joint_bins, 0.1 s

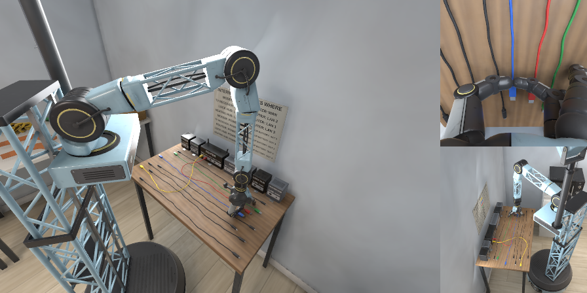R joints -1 70 -1 107 26 3 -59, 613 1 8, 1 0 -100, 83 55 1, 0, tips 0 -13 158, 30 112 167, 0 8 160, -30 111 167. Torso joints 769. Base. Camera 322 -640 881, 22 81 -55, 97 -23 5

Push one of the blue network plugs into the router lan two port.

127 123 127 131 126 130 128 0 128 128 128 128 126 129 128 128 128 128 127 129 128 128 128 128
